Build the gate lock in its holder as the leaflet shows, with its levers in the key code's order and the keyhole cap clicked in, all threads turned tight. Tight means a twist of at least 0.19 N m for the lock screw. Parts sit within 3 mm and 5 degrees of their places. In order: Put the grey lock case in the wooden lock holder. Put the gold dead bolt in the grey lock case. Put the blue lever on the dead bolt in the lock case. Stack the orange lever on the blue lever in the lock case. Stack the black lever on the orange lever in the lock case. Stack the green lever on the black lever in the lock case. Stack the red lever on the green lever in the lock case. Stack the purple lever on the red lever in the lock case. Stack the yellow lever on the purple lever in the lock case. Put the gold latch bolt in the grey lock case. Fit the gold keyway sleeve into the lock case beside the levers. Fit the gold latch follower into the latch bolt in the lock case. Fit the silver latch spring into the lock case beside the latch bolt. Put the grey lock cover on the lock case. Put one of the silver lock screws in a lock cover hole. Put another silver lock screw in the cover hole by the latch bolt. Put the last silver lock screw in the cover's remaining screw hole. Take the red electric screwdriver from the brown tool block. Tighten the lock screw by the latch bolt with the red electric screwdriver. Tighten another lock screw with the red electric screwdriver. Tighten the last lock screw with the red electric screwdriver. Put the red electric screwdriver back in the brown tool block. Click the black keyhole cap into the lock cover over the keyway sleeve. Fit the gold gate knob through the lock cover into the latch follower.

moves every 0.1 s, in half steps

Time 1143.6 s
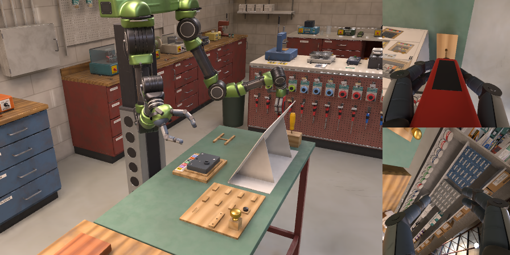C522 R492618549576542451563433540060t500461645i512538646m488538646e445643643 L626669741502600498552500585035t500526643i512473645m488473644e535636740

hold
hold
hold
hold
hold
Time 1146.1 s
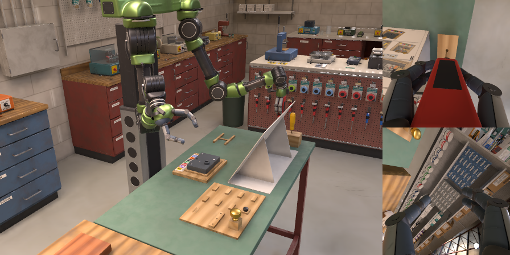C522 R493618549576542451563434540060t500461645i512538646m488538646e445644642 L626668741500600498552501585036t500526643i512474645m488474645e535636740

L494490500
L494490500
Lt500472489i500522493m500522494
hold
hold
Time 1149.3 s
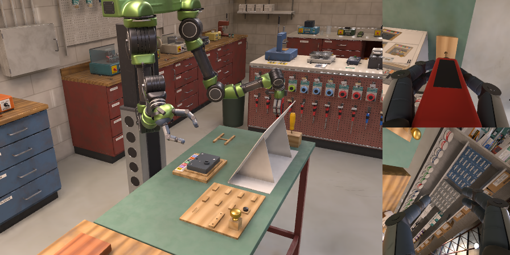C522 R493618549576542451563434540060t500461645i512538646m488538646e445643643 L625671742503600499550499586036t500526644i512473646m488473646e531637740

hold
hold
L497510500
L497524500
L496540502
L497546503
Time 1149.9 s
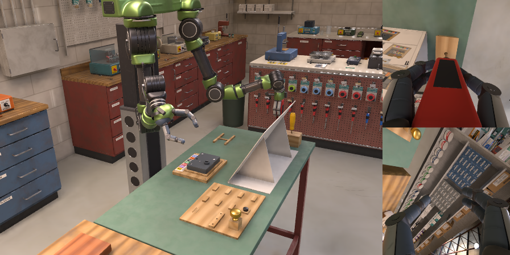C522 R493618549576542451563434540060t500461645i512538646m488538646e445643643 L625675742503600499550499586036t500526644i512473646m488473646e530638740

L499546502
L497540500
L497532500
L497524500m500523492
L499512502
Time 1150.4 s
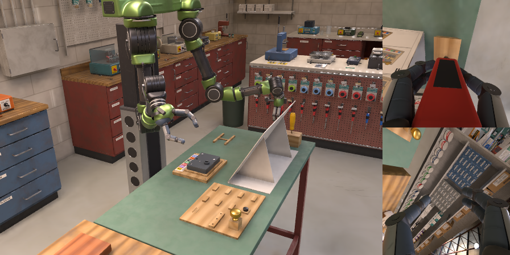C522 R494618549576542451563434540060t500461645i512538646m488538646e445643643 L625683742503600499550499586036t500526644i512473646m488473646e529638741

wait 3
L499500502t500485496i500511497m500512497
Lt500499500i500501500m500501500
Lt500501500i500499500m500499500
Lt500502500i500498500m500498500
Lt500503500i500497500m500497500
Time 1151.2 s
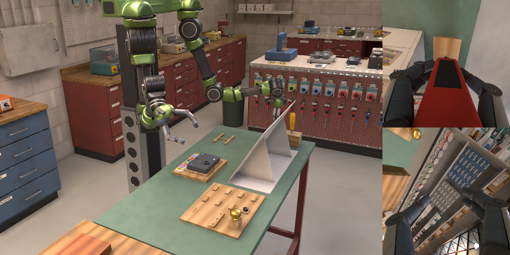C522 R493618549576542451563434540060t500461645i512538646m488538646e445643643 L625684742503600499550499586041t500529644i512471646m488471646e529638741

Lt500508500i500492500m500492500
L497500500t500518500i500482500m500483500
Lt500516501i500482500m500485500
Li500485500m500490500
Li500496500
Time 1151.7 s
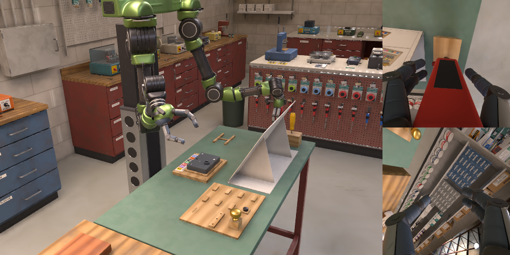C522 R493618549576542451563434540060t500461645i512538646m488538646e445643643 L624684742503600499550499586075t500546645i512453646m488455646e529638741

Li500501500
Li500503500
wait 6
L499490502
L499474502
L499454502
L499436502
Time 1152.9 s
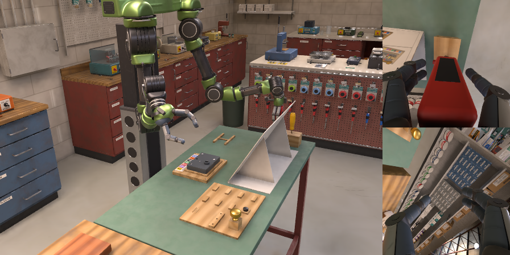C522 R493618549576542451563434540060t500461645i512538646m488538646e445643643 L624681742503600499550499586076t500547645i512454646m488454646e529638741

L499422502
L497416500
L497416500
L497416500
L499422502
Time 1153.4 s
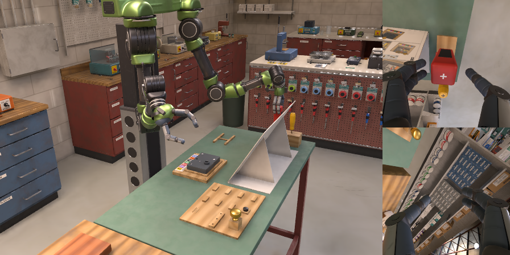C522 R493618549576542451563434540060t500461645i512538646m488538646e445643643 L625665742504600499550499586076t500547645i512454646m488454646e533637740

L497432503
L497450503
hold
hold
hold
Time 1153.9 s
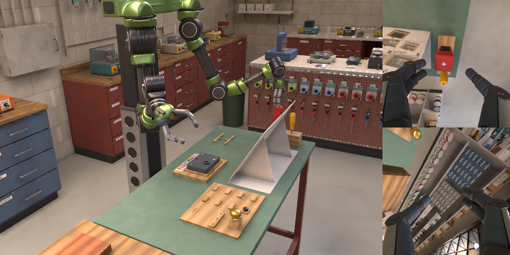C522 R493618549576542451563434540060t500461645i512538646m488538646e445643643 L624656742503600499550499586076t500547645i512454646m488454646e536635740

hold
hold
R507512504496494510500t500508500i500492500m500492500
R520528507494488519500t500512500i500488500m500488500
R535546509491482529500t500512500i500488500m500488500
R542556510488480535500t500505500i500497500m500497500
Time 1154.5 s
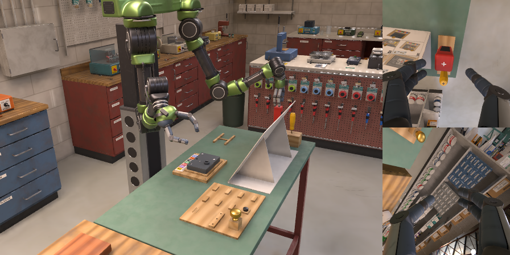C522 R495621549575546453565438544044t500469645i512530646m488530646e445644643 L624656742503600499550499586076t500547645i512454646m488454646e536635740

R546564511487478539500t500504500i500497500m500497500
R548566512487476542500t500503500i500497500m500497500
R549566514487474542500t500505500i500496500m500495500 L497498500
R548566512487474542500t500501500i500500501m500500501
R550566512488474540500t500504499i500498500m500498500
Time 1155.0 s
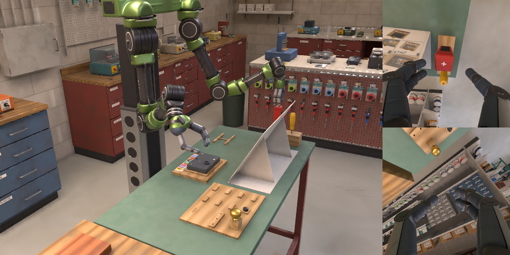C522 R506636552566564460571465562031t500476645i512524646m488524647e445644646 L624656742503600499550499586076t500547645i512454646m488454646e536635740

R550566512488472540500t500501500i500498500m500498500
R550566512490470539500t500503499m500497499
R549566511491470537500t500505499i500495499m500495499
R549566511491468537500t500499500i500499500m500499500
R550566512492468536500t500498501
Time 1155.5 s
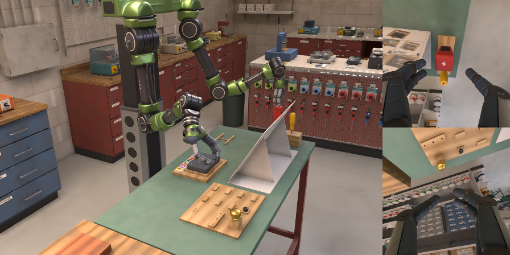C522 R517650554554578468563489577024t500480644i512521646m488521646e447643644 L624656742503600499550499586076t500547645i512454646m488454646e536635740

R550568512495466536500
R549566511495464536500
R549566511497464534500
R549568511498464533500
R550568512499462531500
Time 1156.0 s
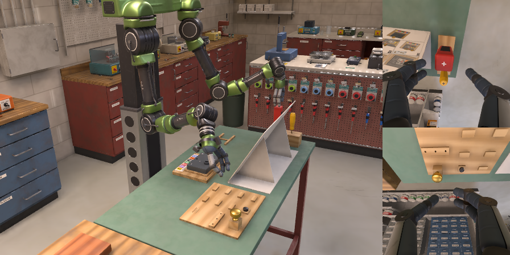C522 R527664557539589477542505590027t500477645i512522646m488522646e452643641 L624656742503600499550499586076t500547645i512454646m488454646e536635740

R550568512502462531500
R550568512503460530500
R550566512503460530500
R549566511505460528500
R549566511507460528500
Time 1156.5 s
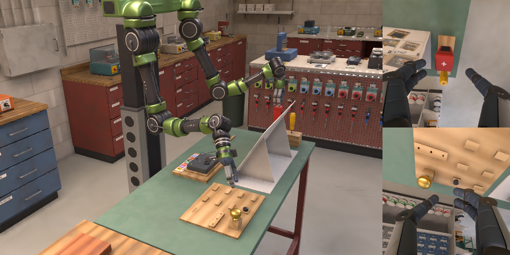C522 R537679559524596487514509599027t500477645i512522646m488522646e459641636 L624656742503600499550499586076t500547645i512454646m488454646e536636740

R549566511507458528500
R550566512509458526500
R550568512509458526500
R549568511507462525500
R537566509506470521500
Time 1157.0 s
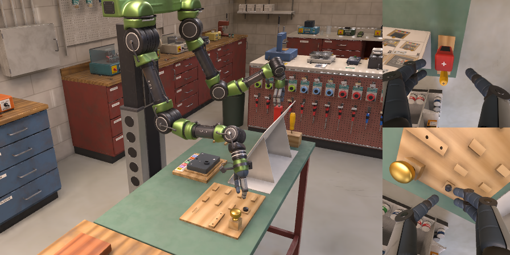C522 R548693562506600498484503599027t500477645i512522646m488522646e470638630 L624656742503600499550499586076t500547645i512454646m488454646e536636740

R526562507504478514500
R512548505
R503532503
R499520502
R497514500
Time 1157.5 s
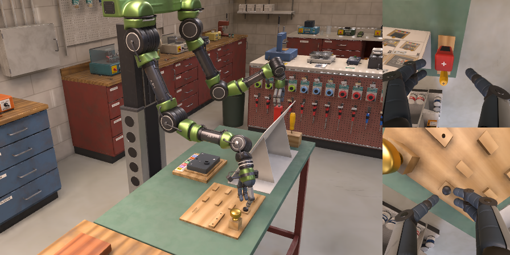C522 R551702562500600500474500597027t500477645i512522646m488522646e475636628 L624656742503600499550499586076t500547645i512454646m488454646e536636740

hold
hold
hold
hold
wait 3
R496500499
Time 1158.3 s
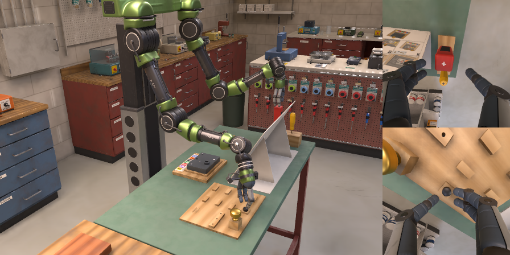C522 R551704562500600500474500597027t500477645i512522646m488522646e475636628 L624656742503600499550499586076t500547645i512454646m488454646e536636740

hold
hold
hold
R498510499
R500524497
R500534497
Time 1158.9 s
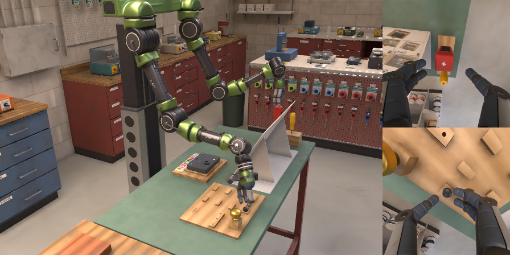C522 R551705562500600500474500597027t500477645i512522646m488522646e475635627 L624656742503600499550499586076t500547645i512454646m488454646e536636740

R501534498
R500524500
R499512502
hold
hold
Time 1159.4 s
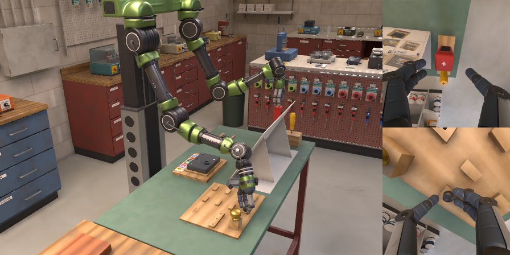C522 R551710562500600500474500597027t500477645i512522646m488522646e477635627 L624656742503600499550499586076t500547645i512454646m488454646e536636740

hold
hold
Rt500505500i500495500m500495500
hold
Rt500505500i500495500m500495500
Rt500505500i500495500m500500499
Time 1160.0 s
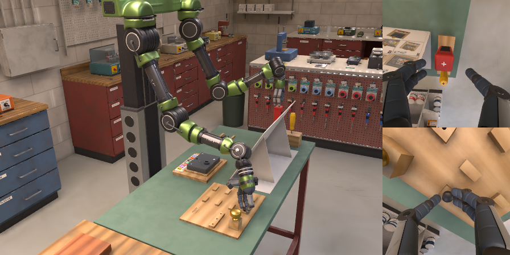C522 R551710562500600500474500597020t500482645i512517647m488520647e476635627 L624656742503600499550499586076t500547645i512454646m488454646e536636740

Rt500505500i500495500m500501499
Rt500505500i500495500
Rt500502499i500498499m500498500
Rt500504498i500496498m500495499
Rt500507496i500493497m500493498
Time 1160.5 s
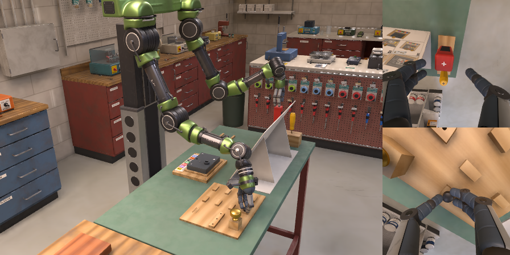C522 R551710562500600500474500597015t500485645i512516647m488518646e476635627 L624656742503600499550499586076t500547645i512454646m488454646e536636740

Rm500494498
Rt500507497i500492497
Rm500495499
Rt500504499i500494498m500497500
hold
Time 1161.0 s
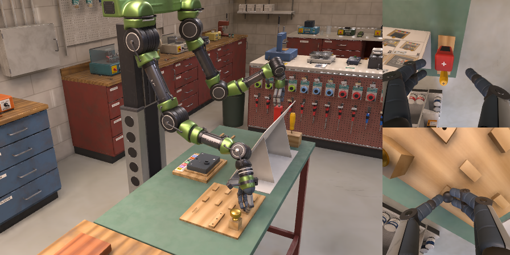C522 R551710562500600500474500597013t500486644i512515646m488517646e476635627 L624656742503600499550499586076t500547645i512454646m488454646e536636740

hold
hold
R497480500
R495464506
R485454527500498500500
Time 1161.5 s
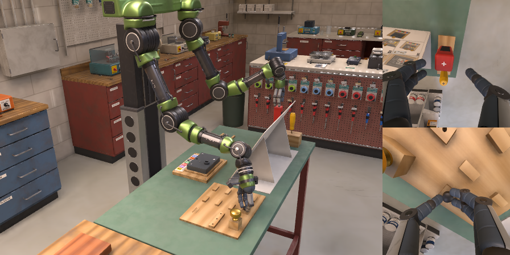C522 R551709562500600500474500597013t500485645i512515646m488517646e476635627 L624656742503600499550499586076t500547645i512454646m488454646e536636740

R472454556500496500500
R458460588500492500500
R446464610500492500500t500505498m500496498
R440468623500490500500t500506498i500493498
R439470627500492500500t500507497m500495498
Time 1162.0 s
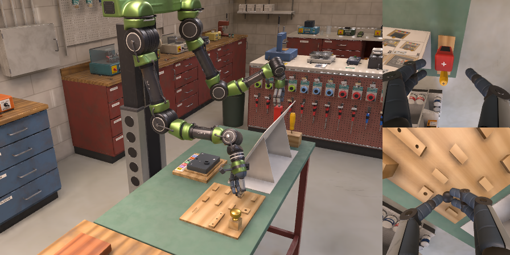C522 R543700579500600499470501595013t500485645i512515646m488516646e462641639 L624656742503600499550499586076t500547645i512454646m488454646e536636740

R440472629502492501500
R440474629502492501500
R439474630502492501500t500507498
R439476630
R438478632502494501500
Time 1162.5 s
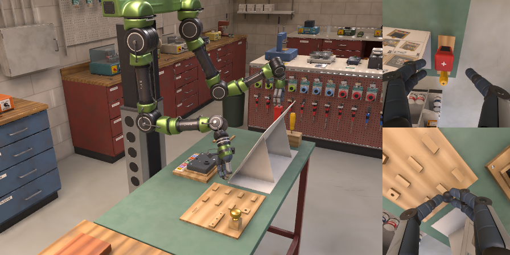C522 R532695602500600499465501594013t500486645i512515647m488516646e443644650 L624656742503600499550499586076t500547645i512454646m488454646e536635740

R436480630503494500500
R436482630503492500500
R438484629503492500500
R438488629503492500500
R436494630502492501500
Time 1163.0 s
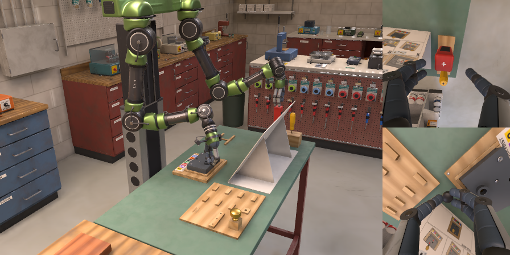C522 R519691631500600499460501592013t500486645i512515647m488516646e425642650 L624656742503600499550499586076t500547645i512454646m488454646e536635740

R436500630502490501500
R435504629502488501500
R435510626502486501500
R436516619503486500500
R448530593
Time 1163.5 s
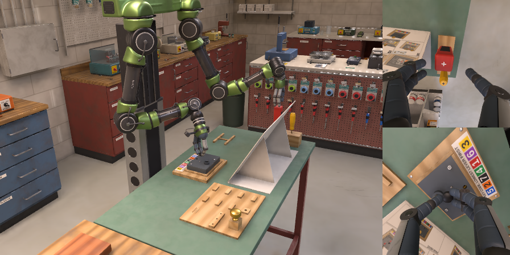C522 R506692657500600499453501588013t500486645i512515647m488516646e418640638 L624656742503600499550499586076t500547645i512454646m488454646e536635740

R466540560502492501500
R482538532502496501500
R492528515t500505498m500497499
R496518507t500504499i500494498m500498500
R497514503
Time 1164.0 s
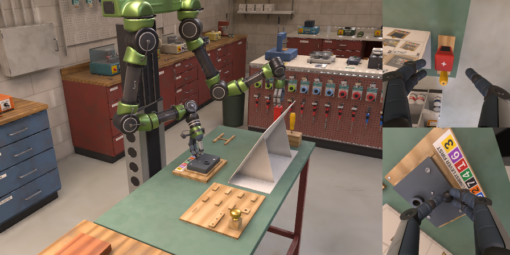C522 R502698665500600499450501587013t500485645i512515647m488517646e420640635 L625656742503600499550499586076t500547645i512454646m488454646e536635740

hold
Ri500495498m500497499
hold
hold
hold
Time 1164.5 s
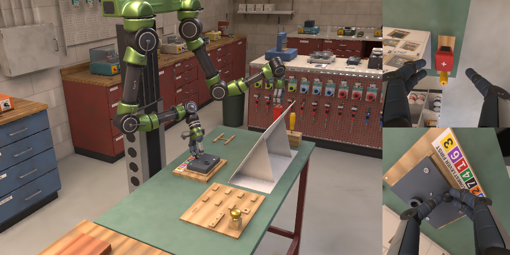C522 R502699665500600500450500587013t500485645i512515646m488516646e420640635 L624656742503600499550499586076t500547645i512454646m488454646e536635740

hold
hold
R498500499500500497500
hold
R498504499
R497508500498500499500
